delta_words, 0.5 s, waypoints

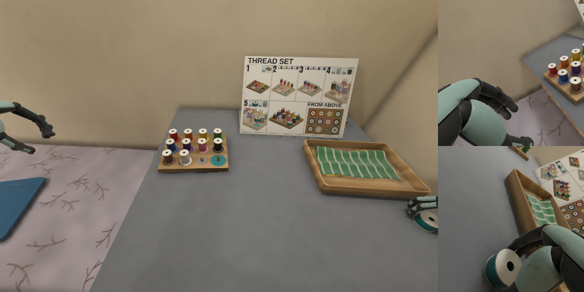R 547 438 182, 0 100 0, -66 0 75, 61, tips 12 2 105, 17 76 106, 3 76 105. L -366 224 255, 33 94 0, 3 -1 -100, 36, tips 13 -15 104, 18 -64 105, 3 -64 105. Base. Head 0 28. Camera 455, 0 69 73, 100 0 0

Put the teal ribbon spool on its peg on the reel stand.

R left 1 away 2 tipaway 0 close 8t500505500i500497500m500495500 L left 1 tipaway 0 open 1t500499500m500499500 B500500500 E500502
